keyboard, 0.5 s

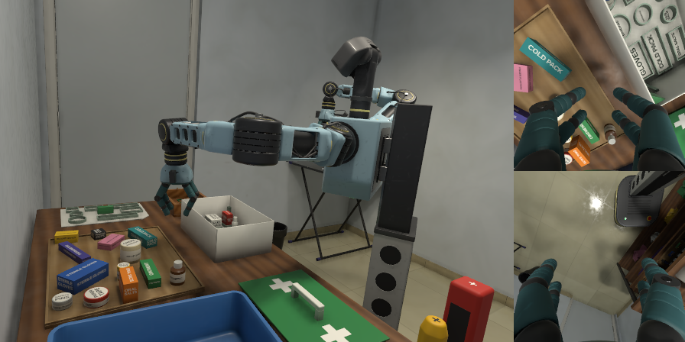R 320 111 1480, 0 100 0, -47 0 -88, 112, tips 19 -66 131, 19 66 131, -19 66 131, -19 -66 131. L -198 295 874, 5 99 10, 100 -5 -1, 36, tips 19 26 131, 19 -26 131, -19 -26 131, -19 26 131. Base. Camera 439, 2 19 98, 100 -8 0

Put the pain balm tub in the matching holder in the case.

R> s1 L> a70 f36 s97 k4 q13 j1
